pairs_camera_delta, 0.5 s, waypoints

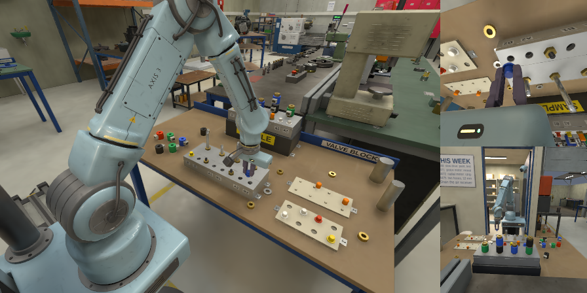R 93 84 695, 0 83 55, -81 -33 49, 14. Base. Camera 572, 0 -84 -55

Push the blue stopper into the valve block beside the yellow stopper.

position x=-152 y=-71 z=+105 rotation rx=+0.0 ry=-0.1 rz=+0.1 grip=-14 | base forward=+0 left=+0 turn_left=+0.0
